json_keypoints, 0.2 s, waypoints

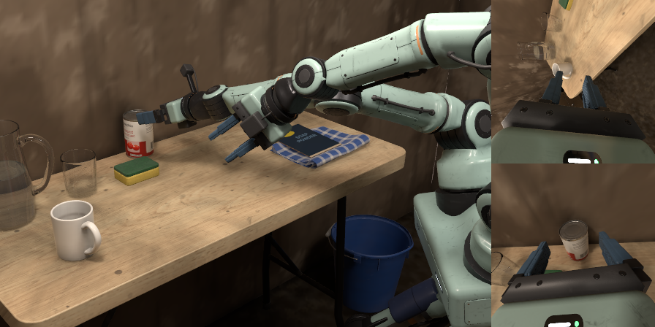R 631 -340 134, 76 -56 -34, -59 -80 0, 94. L 427 72 236, 70 -27 -67, -62 24 -75, 40. Camera 339 1130 706, 4 -90 -43, -100 -5 1
{"right": {"points": [540.0, -273.4, 175.7, 664.5, -294.5, 134.3, 596.8, -386.2, 134.4]}, "left": {"points": [343.0, 104.6, 316.2, 408.0, 79.3, 214.0, 445.1, 64.8, 258.7]}}

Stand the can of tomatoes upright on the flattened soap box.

{"right": {"points": [548.2, -279.8, 168.8, 672.7, -300.2, 127.1, 605.6, -392.3, 127.5]}, "left": {"points": [343.1, 104.4, 316.4, 408.1, 79.0, 214.2, 445.2, 64.6, 258.9]}}
